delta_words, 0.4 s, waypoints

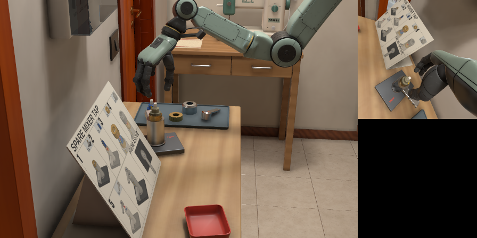R -67 592 1570, 0 100 1, -81 1 -59, 56, tips 19 18 149, 31 94 150, 9 94 150, -13 49 79. Base. Camera 790, 0 41 91, 100 0 0

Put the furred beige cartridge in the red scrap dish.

R left 5 down 13 near 20 cw 1t500500500i500500500m500500500r500500500 B500500500
